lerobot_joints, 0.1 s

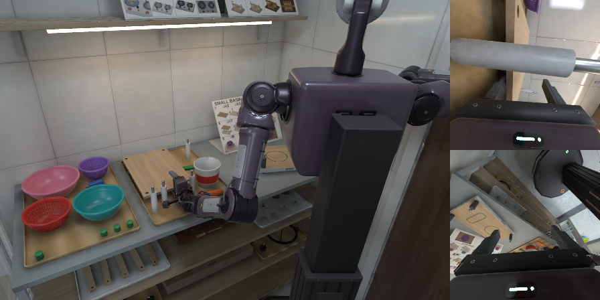R joints 3 102 -4 137 -58 20 62, 342 -230 298, 8 41 -91, -98 18 0, 110. L joints -34 9 23 86 13 23 -63, 355 540 63, 86 50 -10, 8 5 100, 75. Torso joints 857. Base. Camera -746 338 823, 88 -2 -48, -1 -100 2
{"right_j1.pos": 3.1, "right_j2.pos": 102.1, "right_j3.pos": -3.9, "right_j4.pos": 137.1, "right_j5.pos": -58.3, "right_j6.pos": 20.2, "right_j7.pos": 62.4, "right_grip.pos": 100, "left_j1.pos": -33.9, "left_j2.pos": 8.7, "left_j3.pos": 22.7, "left_j4.pos": 85.7, "left_j5.pos": 13.4, "left_j6.pos": 23.0, "left_j7.pos": -63.2, "left_grip.pos": 68, "t1.pos": 857.4, "forward.pos": 0.0, "left.pos": 0.0, "turn_left.pos": 0.0}

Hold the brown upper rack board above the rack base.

{"right_j1.pos": 3.2, "right_j2.pos": 102.1, "right_j3.pos": -4.0, "right_j4.pos": 137.1, "right_j5.pos": -58.3, "right_j6.pos": 20.1, "right_j7.pos": 62.5, "right_grip.pos": 100, "left_j1.pos": -30.9, "left_j2.pos": 10.3, "left_j3.pos": 22.6, "left_j4.pos": 83.1, "left_j5.pos": 13.0, "left_j6.pos": 22.0, "left_j7.pos": -63.1, "left_grip.pos": 68, "t1.pos": 857.3, "forward.pos": 0.2, "left.pos": 0.0, "turn_left.pos": 0.0}
